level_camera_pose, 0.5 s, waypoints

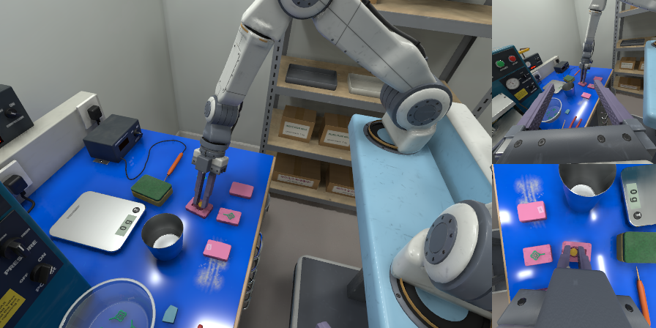R -82 546 426, -19 90 -39, -89 1 45, 14. L 50 262 43, -37 23 90, 93 13 35, 80. Camera 1344, 5 69 73, 100 -7 0
R480636356481590461411501545014 L512566261463523590593513535080

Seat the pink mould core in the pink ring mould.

R479639357481590461411500545012
